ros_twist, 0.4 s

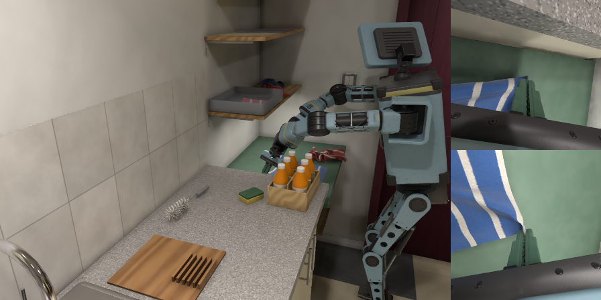R 631 -152 858, 36 -6 -93, 93 3 36, 2. L 635 200 861, 36 33 -87, 93 -12 35, 2. Base. Camera 99 1811 1659, 39 -85 -36, -91 -41 -2

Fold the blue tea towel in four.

right_twist: {linear: {x: 0.015, y: -0.002, z: -0.014}, angular: {x: 0.01, y: -0.02, z: 0.01}}
right_gripper: {position: 0.004}
left_twist: {linear: {x: 0.015, y: -0.001, z: -0.011}, angular: {x: -0.01, y: -0.03, z: 0.00}}
left_gripper: {position: 0.000}
cmd_vel: {linear: {x: 0.000, y: 0.000}, angular: {z: 0.000}}
